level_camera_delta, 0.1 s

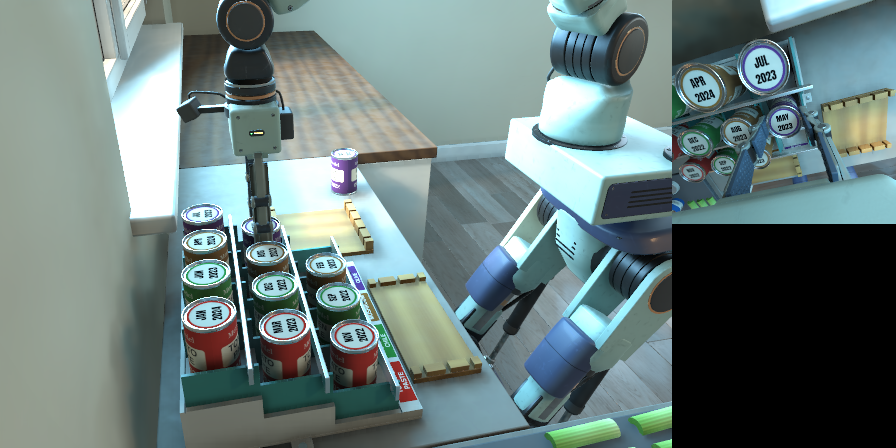R -106 390 709, 0 100 0, -22 1 97, 53. Base. Camera 1299, 0 48 88, 100 0 0

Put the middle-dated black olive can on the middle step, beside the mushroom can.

R500501500500500500510 B500500500
